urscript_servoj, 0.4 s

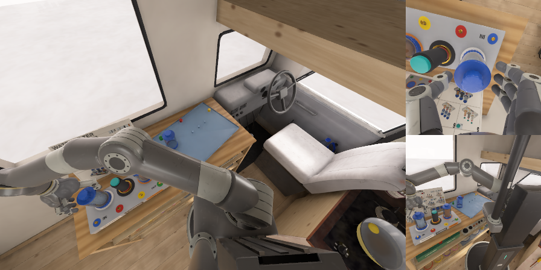R joints -67 62 34 58 -55 81 -56, 147 716 193, 0 0 -100, -64 76 0, 94, tips 0 -60 176, 30 57 178, 0 58 179, -30 57 178. Torso joints 841. Base. Camera 10 154 898, 55 -2 -84, -5 -100 0
servoj([-1.1780, 1.0761, 0.5856, 1.0050, -0.9544, 1.4148, -0.9720])
rq_move(97)
set_thumb([0.000, -0.060, 0.176])
set_index([0.030, 0.057, 0.178])
set_middle([0.000, 0.058, 0.179])
set_ring([-0.030, 0.057, 0.178])
set_torso([0.841])
set_base([0.000, 0.000, 0.0000])

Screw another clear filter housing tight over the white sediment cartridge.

servoj([-1.1647, 1.0817, 0.6137, 1.0084, -0.9832, 1.4195, -1.2486])
rq_move(96)
set_index([0.030, 0.058, 0.178])
set_middle([0.000, 0.057, 0.179])
set_base([0.000, 0.000, -0.0001])
